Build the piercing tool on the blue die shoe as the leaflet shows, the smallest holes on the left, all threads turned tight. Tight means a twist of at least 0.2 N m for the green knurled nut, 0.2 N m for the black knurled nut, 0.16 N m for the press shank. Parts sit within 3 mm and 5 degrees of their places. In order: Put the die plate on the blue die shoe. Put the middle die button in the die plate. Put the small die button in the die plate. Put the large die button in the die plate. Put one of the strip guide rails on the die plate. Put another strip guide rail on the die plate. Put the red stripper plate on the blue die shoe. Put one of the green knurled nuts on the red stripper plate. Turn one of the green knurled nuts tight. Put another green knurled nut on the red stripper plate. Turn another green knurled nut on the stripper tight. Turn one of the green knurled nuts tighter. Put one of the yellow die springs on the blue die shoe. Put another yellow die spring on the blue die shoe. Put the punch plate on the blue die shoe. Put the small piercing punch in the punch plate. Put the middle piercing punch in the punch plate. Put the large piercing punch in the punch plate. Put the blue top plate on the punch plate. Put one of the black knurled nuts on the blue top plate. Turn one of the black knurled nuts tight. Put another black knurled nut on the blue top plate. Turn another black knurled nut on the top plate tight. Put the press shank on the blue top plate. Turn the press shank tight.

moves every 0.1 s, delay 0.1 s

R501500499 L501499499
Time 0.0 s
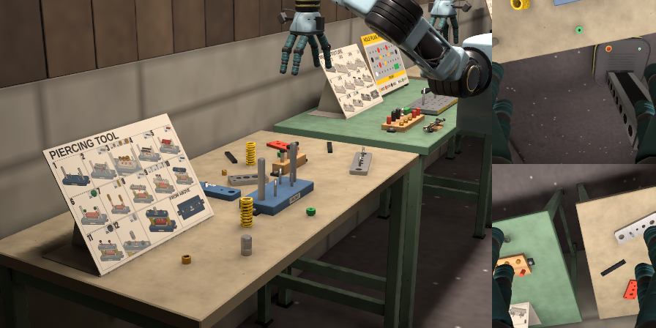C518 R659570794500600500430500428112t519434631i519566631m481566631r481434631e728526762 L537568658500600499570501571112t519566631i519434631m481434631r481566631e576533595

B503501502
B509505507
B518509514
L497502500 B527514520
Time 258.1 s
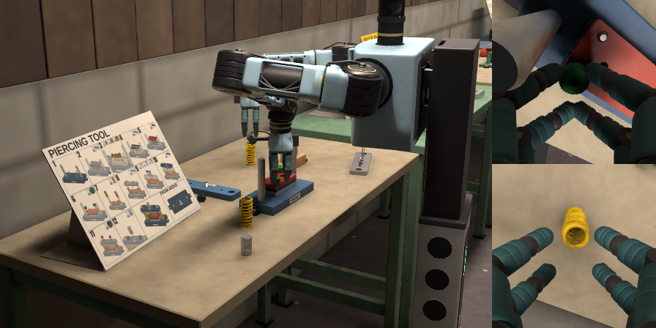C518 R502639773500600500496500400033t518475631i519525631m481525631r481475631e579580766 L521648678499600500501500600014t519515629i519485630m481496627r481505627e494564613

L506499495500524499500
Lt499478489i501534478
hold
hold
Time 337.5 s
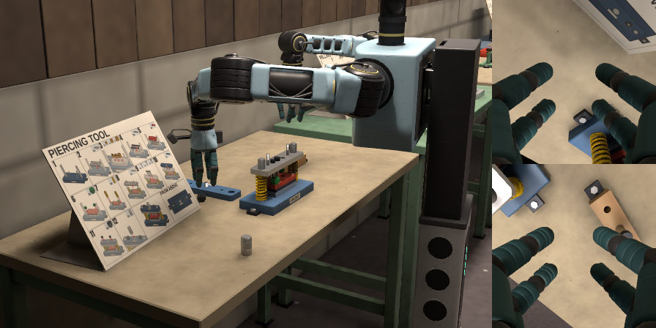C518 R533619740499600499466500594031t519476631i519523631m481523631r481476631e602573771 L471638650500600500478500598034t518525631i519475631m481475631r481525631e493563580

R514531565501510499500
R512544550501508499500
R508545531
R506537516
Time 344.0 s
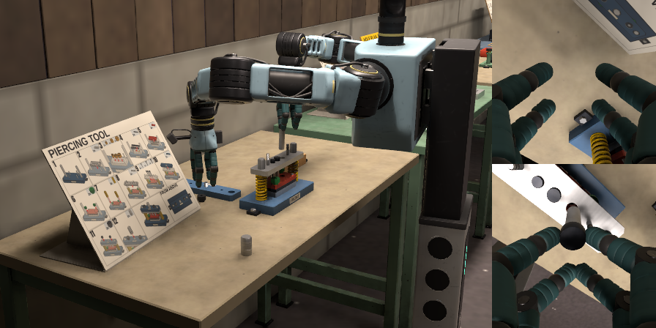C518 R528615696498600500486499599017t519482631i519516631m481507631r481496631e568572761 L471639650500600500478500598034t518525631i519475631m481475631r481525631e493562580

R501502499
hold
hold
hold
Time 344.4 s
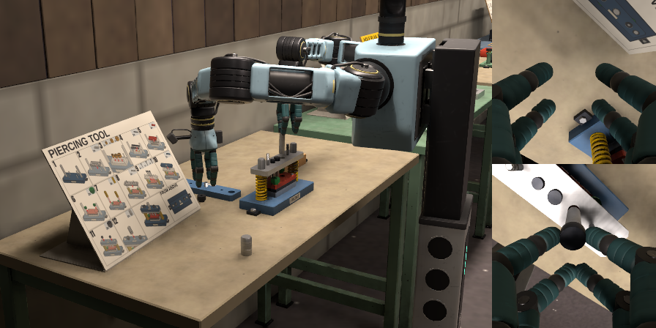C518 R528618696498600500486500599017t519482631i519516631m481507631r481496631e568573761 L471639650500600500478500598034t518525631i519475631m481475631r481525631e493562580

R501502500499501499500
R501505501
R501507501499501498500
R501507500e500500500
R501506500
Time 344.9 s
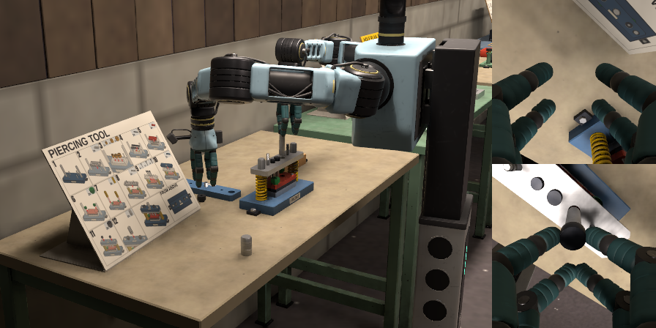C518 R528619696499600499487501599017t519482631i519516631m481507631r481496631e569574761 L471639650500600500478500598034t518525631i519475631m481475631r481525631e493562580

R501505499
R501505500
R501504500
R501503500
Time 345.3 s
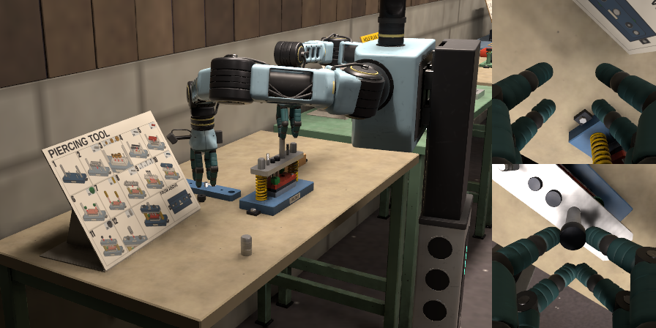C518 R528621696500600499487501599017t519482631i519516631m481507631r481496631e569574761 L471639650500600500478500598034t518525631i519475631m481475631r481525631e493563580

hold
hold
hold
hold
hold
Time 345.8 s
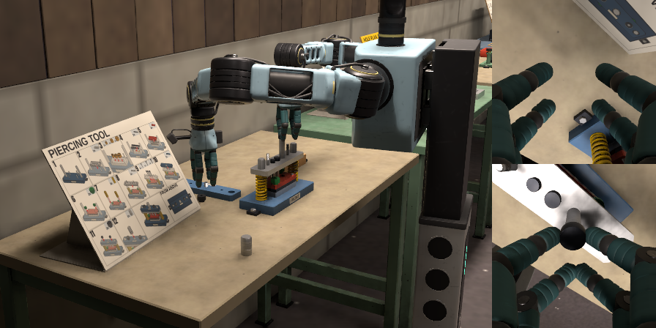C518 R528622696500600499487501599017t519482631i519516631m481507631r481496631e569574761 L471639650500600500478500598034t518525631i519475631m481475631r481525631e493563580

hold
R502500500
hold
hold
R501499500
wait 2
R501501500
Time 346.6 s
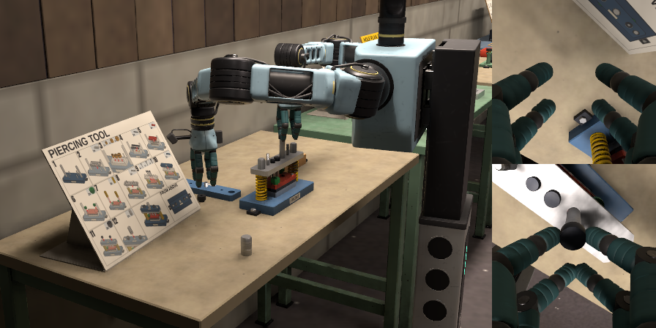C518 R528622696500600499487501599017t519482631i519516631m481507631r481496631e569574761 L471639650500600500478500598034t518525631i519475631m481475631r481525631e493563580

R501504500
R501509500
R501514499
R501520499
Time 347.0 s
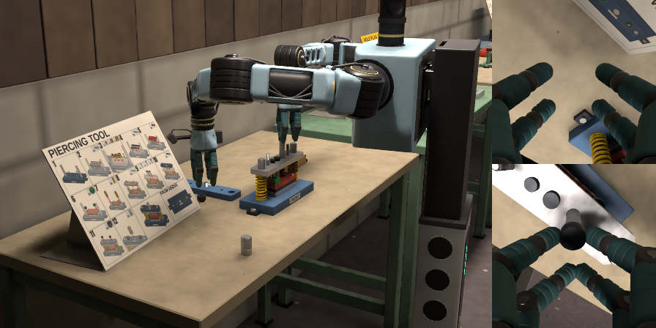C518 R528624696500600499487501599017t519482631i519516631m481507631r481496631e569575761 L471639650500600500478500598034t518525631i519475631m481475631r481525631e493563580

R501524499
R501524500
R501522500
R501516500
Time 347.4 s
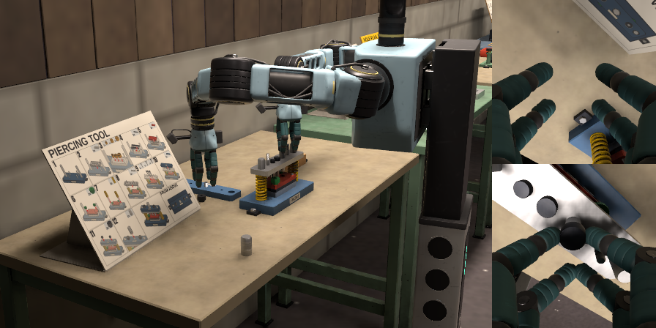C518 R528632696500600499487501599017t519482631i519516631m481507631r481496631e569578761 L471639650500600500478500598034t518525631i519475631m481475631r481525631e493563580

R502511500
R501506500
hold
hold
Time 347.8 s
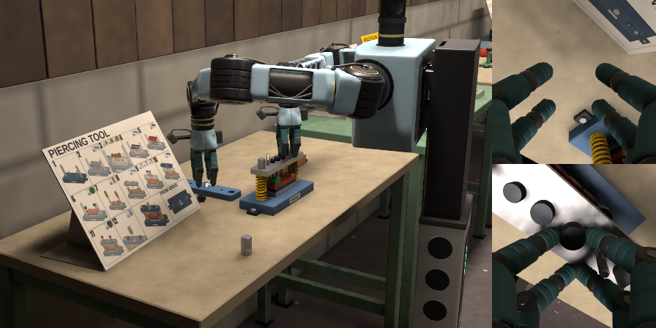C518 R528635696500600499487501599017t519482631i519516631m481507631r481496631e570580761 L471638650500600500478500598034t518525631i519475631m481475631r481525631e493563580

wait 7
Rt500504499i500495499m500495498r500505498
Rt500500499i500500501m500499500r500500499
Rt500498500i500502500m500502500r500498500
Rt500496500i500505500m500504500r500496500
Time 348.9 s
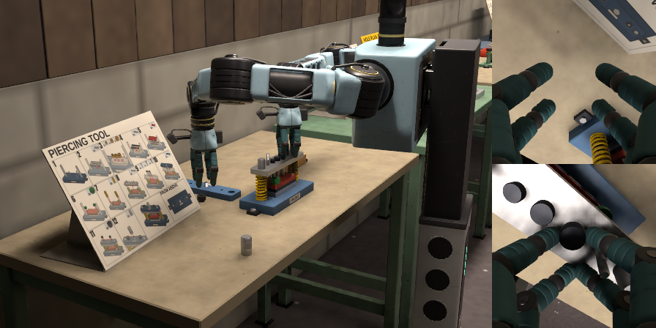C518 R528635696500600499487501599018t519482631i519516631m481508631r481496631e570580761 L471639650500600500478500598034t518525631i519475631m481475631r481525631e493563580

Rt500495500i500507500m500511500r500489500
Rt500497500i500507500m500512500r500487500
Rt500502500i500506500m500512500
Ri500505500m500509500
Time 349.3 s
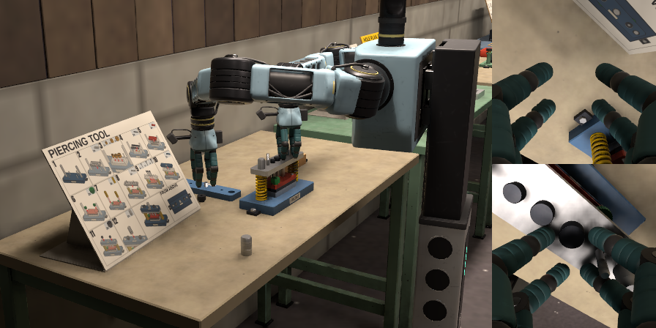C518 R528635696500600499487501599028t519477631i519521631m481515631r481486631e570580761 L471639650500600500478500598034t518525631i519475631m481475631r481525631e493563580

R501496500m500506500
R501488500i500499501m500502501
R497474500500501500500t500487500i500510500m500515500r500486500
R490459501500503500500t500477500i500519500m500522500r500477500
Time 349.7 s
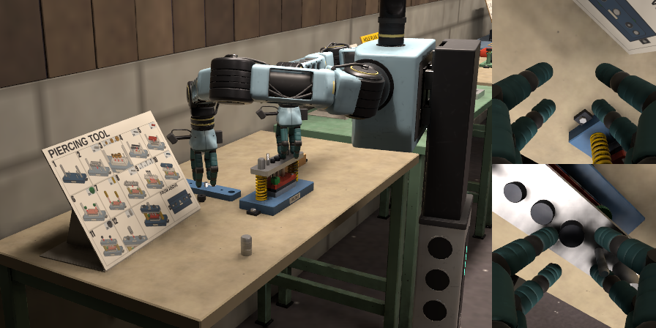C518 R528634696500600499487501599029t519480631i519525631m481523631r481480631e570580761 L471639650500600500478500598034t518525631i519475631m481475631r481525631e493563580

R476455504500507500500m500518500
R458462506500513500500i500511500m500510500
R441475509500519500500m500503500
R429488511500525500500
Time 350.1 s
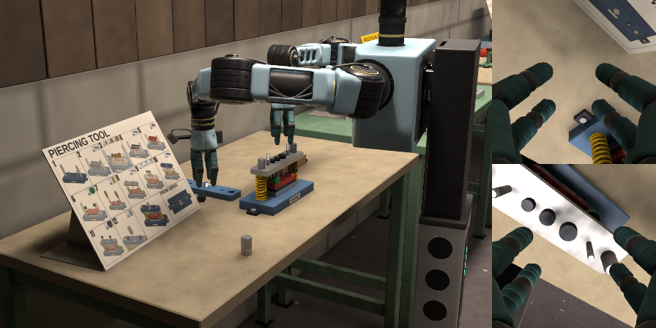C518 R522622697500600499494501600067t519458631i519541631m481542631r481460631e566575759 L471638650500600500478500598034t518525631i519475631m481475631r481525631e493563580

R423505512501528500500
R421523513501530501500r500499500
R420541513502529501500
R421554513502528502500
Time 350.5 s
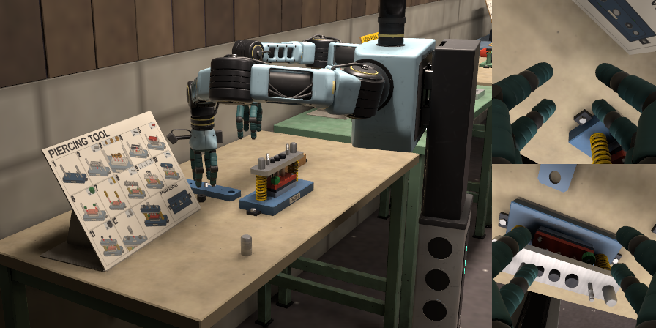C518 R498621701502600499522501597070t519457631i519543631m481543631r481458631e556574751 L471639650500600500478500598034t518525631i519475631m481475631r481525631e493563580

R429562513502524502500
R443565511502519503500
R461559508502513503500
R479548505
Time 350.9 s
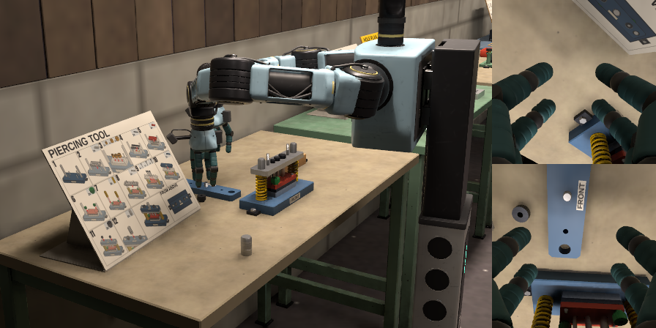C518 R474639705503600499548500588070t519457631i519543631m481543631r481457631e544580734 L471639650500600500478500598034t518525631i519475631m481475631r481525631e493563580

R492533503
hold
hold
hold
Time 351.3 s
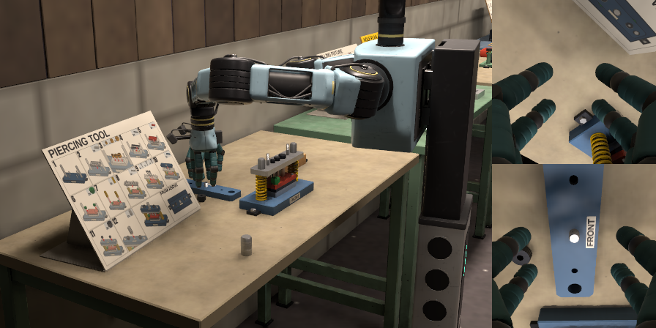C518 R469652706501600500554499584070t519457631i519543631m481543631r481457631e542585726 L471638650500600500478500598034t518525631i519475631m481475631r481525631e493563580

hold
R501500500
hold
hold
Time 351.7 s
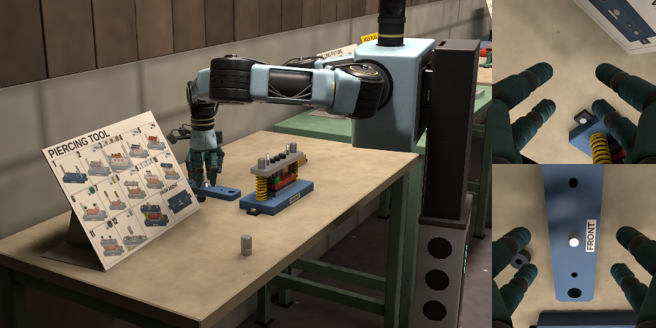C518 R468653706500600500554500584070t519457631i519543631m481543631r481457631e542586727 L471639650500600500478500598034t518525631i519475631m481475631r481525631e493563580

R502503500
R502507500
R502514500499500500500
R502520500
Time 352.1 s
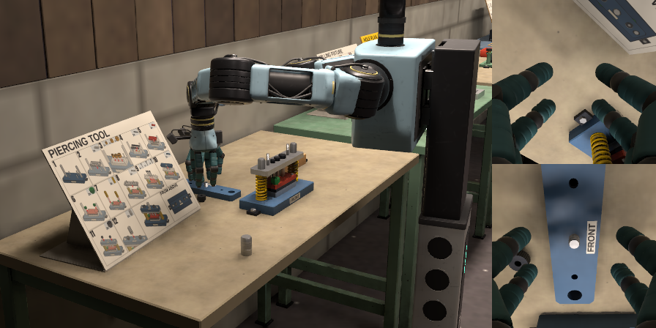C518 R468654706500600500554500584070t519457631i519543631m481543631r481457631e542586726 L471639650500600500478500598034t518525631i519475631m481475631r481525631e493563580

R502525500
R502526500t500506500i500495500m500494500r500506500
R502522501t500512500i500488500m500488500r500512500
R502516501t500512500m500488500
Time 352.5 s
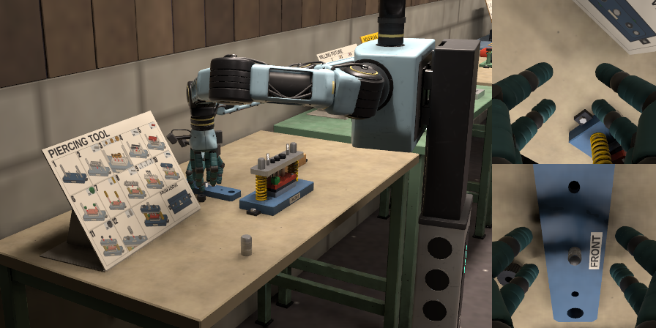C518 R468662706501600499554500584064t519460631i519541631m481540631r481460631e542589723 L471639650500600500478500598034t518525631i519475631m481475631r481525631e493563580

R502509500t500507500i500493500m500493500r500507500
Rt500507499i500489498m500488498r500511498
Rt500518495i500472492m500472492r500527492
Rt500527491i500458484m500458483r500540484
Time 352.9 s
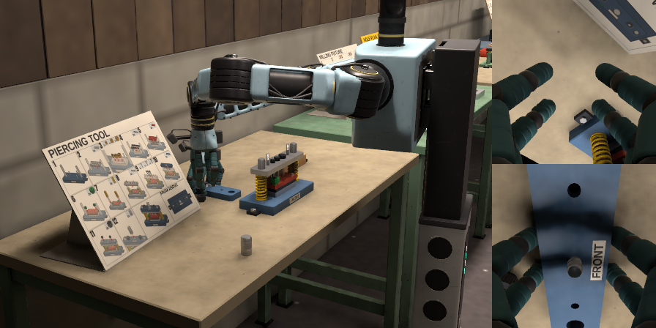C518 R468665706500600500554500584051t519467631i519534631m481534631r481467631e542591722 L471638650500600500478500598034t518525631i519475631m481475631r481525631e493563580

Rt500527491i500459484m500458483r500540484
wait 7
R502497501
R503492501
R503481501500501500500
R504469500500503501500
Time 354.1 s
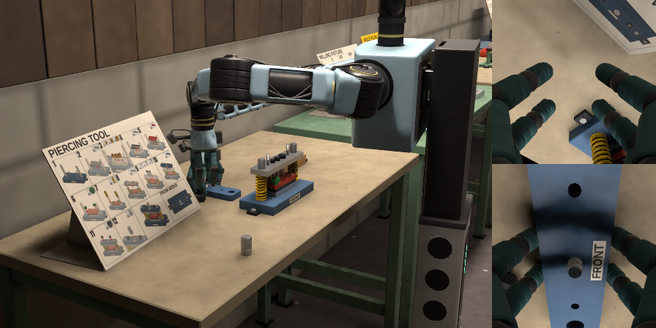C518 R468665706500600500553500585049t519468630i519534631m481533631r481468631e542591722 L471639650500600500478500598034t518525631i519475631m481475631r481525631e493563580

R507455499500505501500
R511442498500509501500
R516439497500513500500
R519438496500517500500
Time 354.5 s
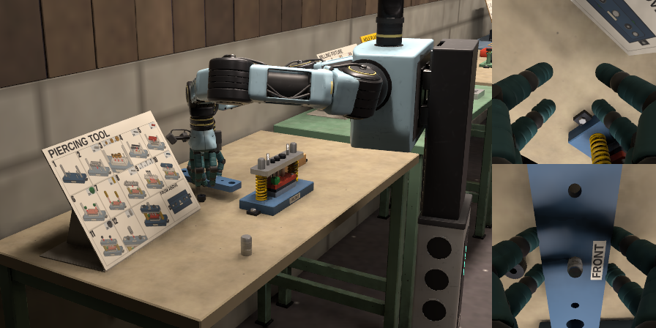C518 R470655706500600500558500582049t519468630i519534631m481533631r481468631e543587729 L471639650500600500478500598034t518525631i519475631m481475631r481525631e493563579

R521441496499520500500
R522442495499522500500
R523443495500523500500
R524443495500524499500
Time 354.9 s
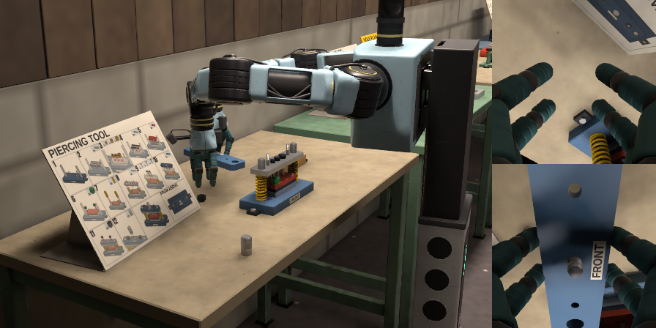C518 R475638705499600500573501568049t519468630i519534631m481533631r481468631e546580737 L471639650500600500478500598034t518525631i519475631m481475631r481525631e493563579

R524446495500524499500
R524450495500524499500
R524459495500524499500
R524469495500524500500
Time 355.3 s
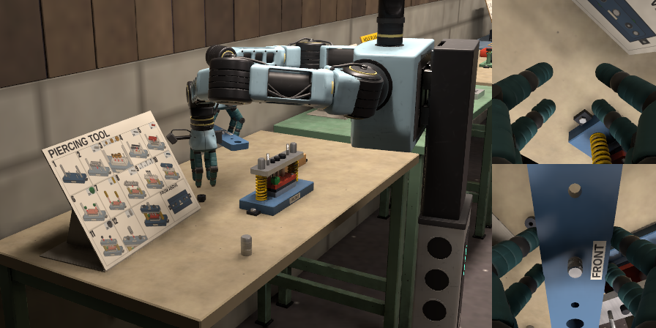C518 R481624704499600500587501550049t519468630i519534631m481533631r481468631e549574743 L471639650500600500478500598034t518525631i519475631m481475631r481525631e493563579

R524479494500524500500
R524487495500524500500
R524491494499524500500
R524493495499524499500
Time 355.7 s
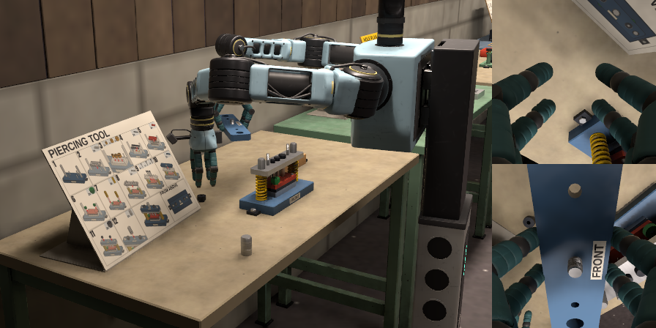C518 R489616702499600500598501522049t519468630i519534631m481533631r481468631e552572746 L471639650500600500478500598034t518525631i519475631m481475631r481525631e493563579

R524494495499524499500
R524494495500524499500
R523495495500524500500
R523495494500524500500
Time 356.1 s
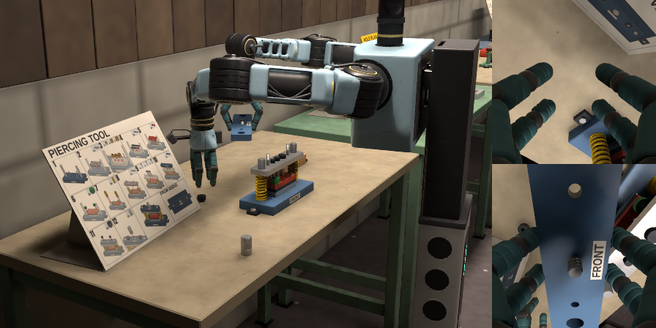C518 R496616700499600500600501495049t519468630i519534631m481533631r481468631e555572750 L471639650500600500478500598034t518525631i519475631m481475631r481525631e493563579

R523495494500524500500
R524495495500523500500
R523495495500522499500
R522496495500520499500
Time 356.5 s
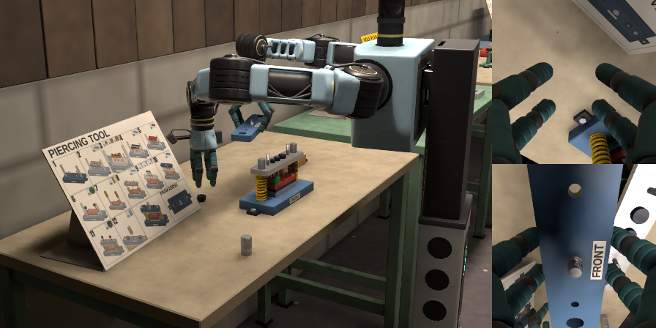C518 R503616699499600500595501469049t519468630i519534631m481533631r481468631e557573752 L471639650500600500478500598034t518525631i519475631m481475631r481525631e493563579

R518500496500517499500
R515505496500514500500
R510508498500509500500
R507507498500505500500
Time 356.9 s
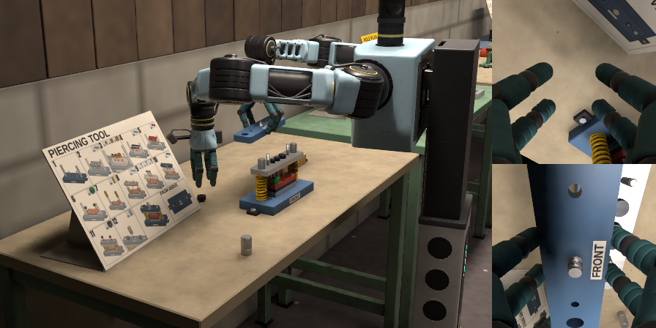C518 R509617697499600500587501450049t519468630i519534631m481533631r481468631e559574754 L471639650500600500478500598034t518525631i519475631m481475631r481525631e493563580

R504504499
hold
hold
hold
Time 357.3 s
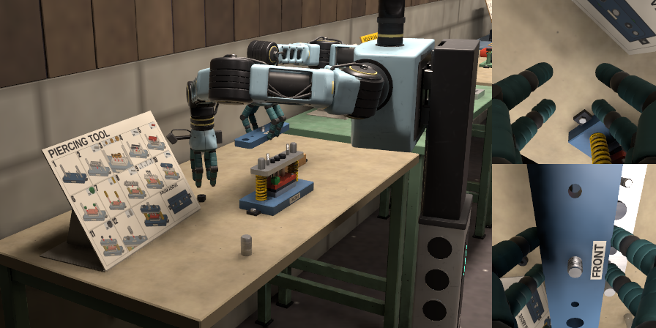C518 R510621697500600501584501446049t519468630i519534631m481533631r481468631e560575755 L471639650500600500478500598034t518525631i519475631m481475631r481525631e493563580

hold
R505495497499500500500
R509496495
R517498490498500500500e502499501
R523499486498499500500e503500502
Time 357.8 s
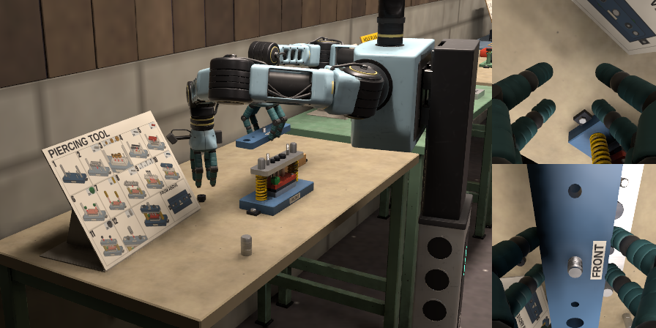C518 R512621696500600500584500446049t519468630i519534631m481533631r481468631e560575755 L471639650500600500478500598034t518525631i519475631m481475631r481525631e493563580

R527500483498499500500e504500504
R526501484498499500500
R519500488
hold
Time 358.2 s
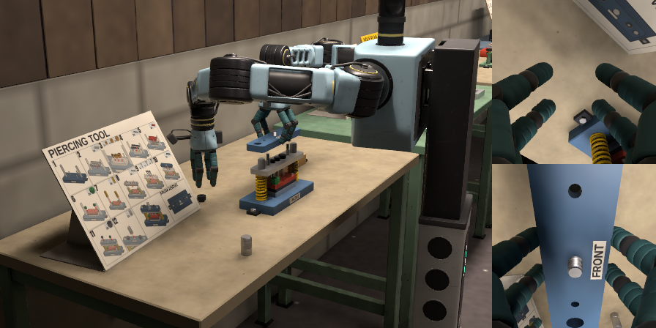C518 R519623691499600498585499447049t519468630i519534631m481533631r481468631e561576756 L471639650500600500478500598034t518525631i519475631m481475631r481525631e493563580

R505497497
hold
hold
hold
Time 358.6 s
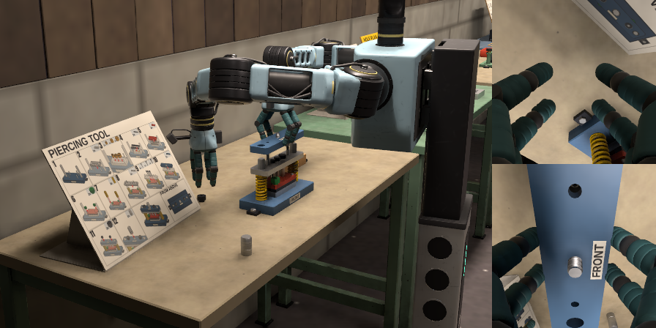C518 R521623690500600497585499447049t519468630i519534631m481533631r481468631e562576756 L471639650500600500478500598034t518525631i519475631m481475631r481525631e493563580

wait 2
R502498500500500501500
R502501500
R502503501
R502503500500500501500
R502502500
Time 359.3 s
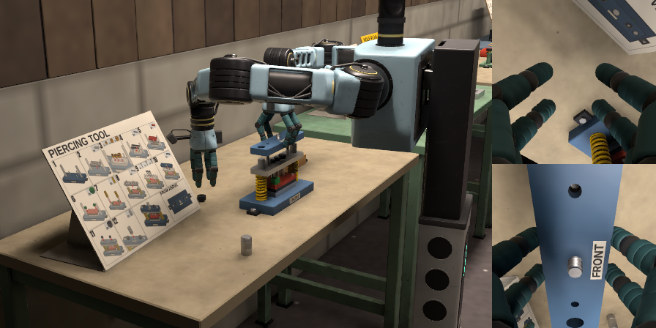C518 R521625690499600497585499447049t519468630i519534631m481533631r481468631e562577756 L471639650500600500478500598034t518525631i519475631m481475631r481525631e493563580

R502502500
R502502500
R502501500
R502499499
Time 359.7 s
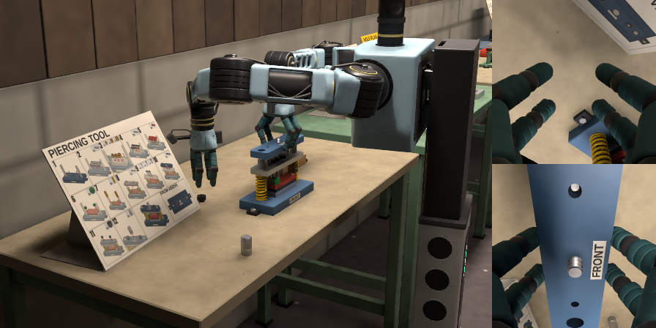C518 R521627691499600497585500447049t519468630i519534631m481533631r481468631e562578756 L471639650500600500478500598034t518525631i519475631m481475631r481525631e493563580

hold
R501496499
hold
hold
hold
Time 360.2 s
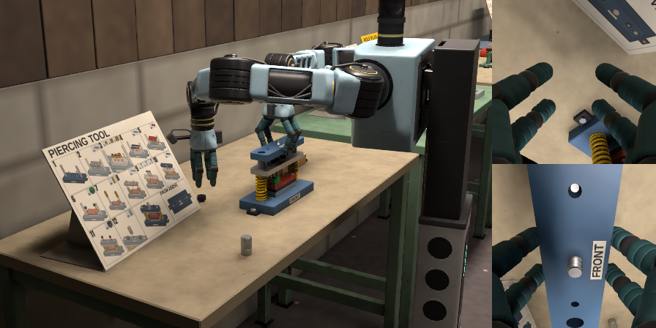C518 R521628690499600497585500447049t519468630i519534631m481533631r481468631e562579756 L471639650500600500478500598034t518525631i519475631m481475631r481525631e493563580

R502498500
R502502500
R502508500
R501516499t500519495i500467489m500467489r500531490
R501516499t500507499i500488498m500488498r500511498
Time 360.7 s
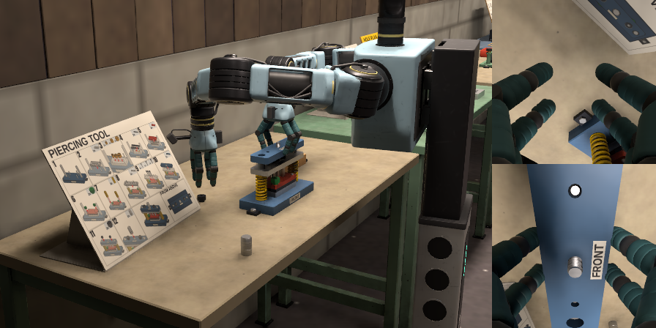C518 R521631691499600497585500447049t519468630i519534631m481533631r481468631e563580756 L471639650500600500478500598034t518525631i519475631m481475631r481525631e493563580

R502513499t500499500i500501500m500501500r500499500
Rt500497500i500503500m500503500r500497500
Rt500495500i500505500m500505500r500496500
Rt500492500i500507500m500507500r500493500
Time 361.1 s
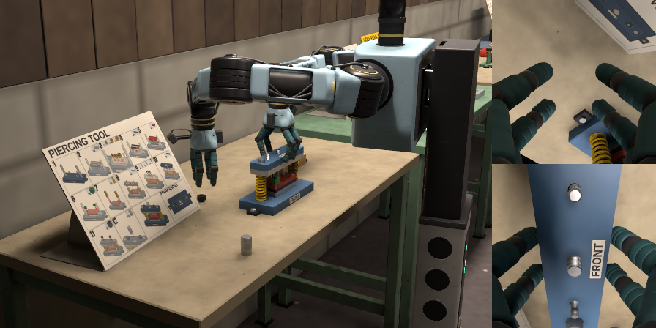C518 R521635690498600497585500447054t519466630i519536631m481536631r481465631e563582756 L471638650500600500478500598034t518525631i519475631m481475631r481525631e493563580

Ri500505500m500505500r500493500
Rt500497501i500502500r500496500
hold
R501495501 L501494501t500502500i500498500m500497500r500503500
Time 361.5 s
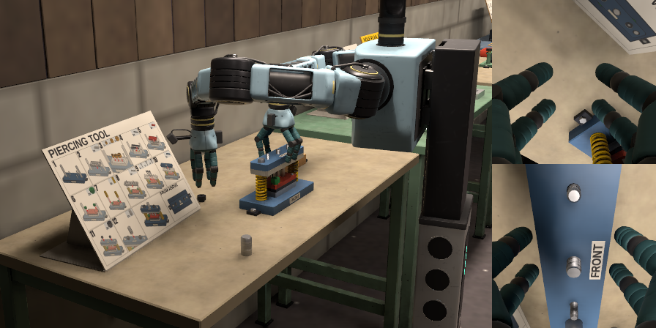C518 R521635690498600497585500447067t519458631i519541631m481541631r481459631e563582756 L471639650500600500478500598034t518525631i519475631m481475631r481525631e493563580

R501488501 L501486502500499500500
R504477507 L501481511500494500500m500498500
R509468518 L500480525500487500500
R515468535 L499485544500477500500e496491543
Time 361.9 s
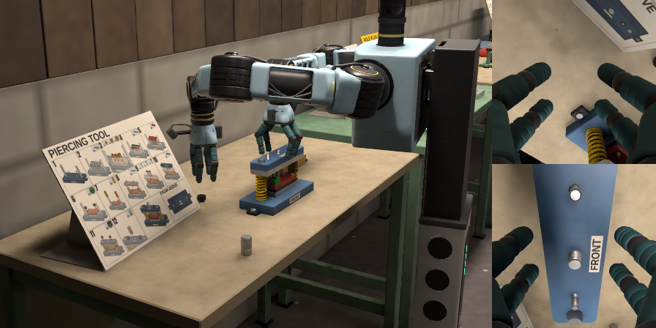C518 R521631691498600497585500447066t519459631i519541631m481541631r481459631e563581757 L471635652500600500475500597038t518527631i519473631m481473631r481527631e493562580

R522477552501500499500 L498490562500466500500e496497562
R527490565 L497500574500458501500e500503575
R530501572 L497512579500455501500
R530515571502500499500 L498528573500459501500
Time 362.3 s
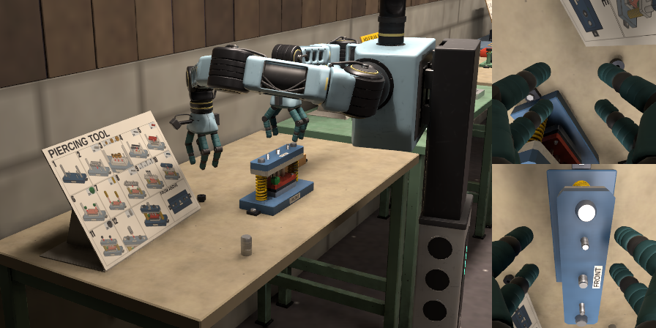C518 R528624708498600498585500447066t519459631i519541631m481541631r481459631e576576765 L470633671501600499442501581038t518527631i519473631m481473631r481528631e492560597

R528530565 L499543560501467501500
R523538552 L500548541501477502500
R516537535502500499500 L500544522501487502500
R510527519 L500531508
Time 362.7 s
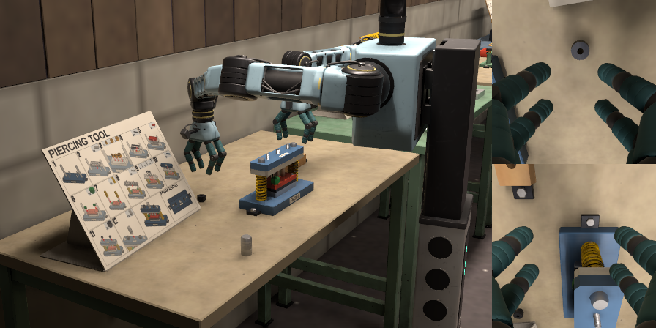C518 R536633728499600498585500447066t519459631i519541631m481541631r481459631e598577771 L469645690501600499417502556038t518527631i519473631m481473631r481528631e496569620

R505515508 L500518501
hold
hold
hold
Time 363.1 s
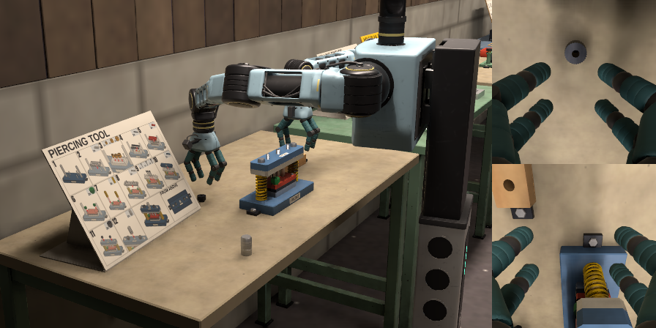C518 R537639731500600499585500447066t519459631i519541631m481541631r481459631e603578771 L469651691500600499416501554038t518527631i519473631m481473631r481528631e498574624

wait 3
R500499498
R500499498
R500499498
R500499498
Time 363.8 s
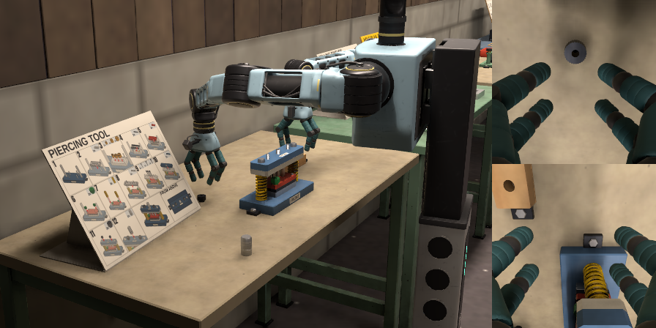C518 R537639731500600500585500447066t519459631i519541631m481541631r481459631e603578771 L469651691500600499416500554038t518527631i519473631m481473631r481528631e498574624

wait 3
L500502498
L500507498
L500514498501500500500
L500521498
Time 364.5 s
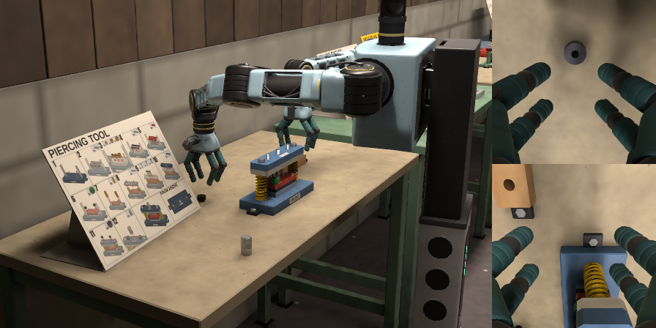C518 R537639731500600500585500447066t519459631i519541631m481541631r481459631e603578771 L469652691500600499416500554038t518527631i519473631m481473631r481528631e498575624

L499525498
L500527498t500494500i500507500m500506500r500493500
L500522498t500488500i500513500m500512500r500487500
L501516498t500488500i500513500m500512500r500487500
